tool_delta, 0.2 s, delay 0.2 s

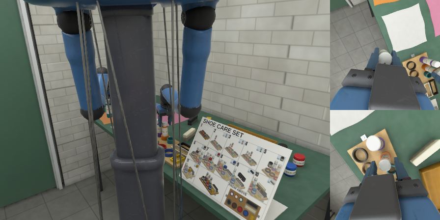R -19 560 1337, -9 97 24, 93 0 36, 51. L -353 442 1384, -4 90 44, 100 0 8, 35. Base. Camera 680, -1 33 94, 100 3 0

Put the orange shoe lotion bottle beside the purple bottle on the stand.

R506520451498499505500 L500500499500500500465 B500500500
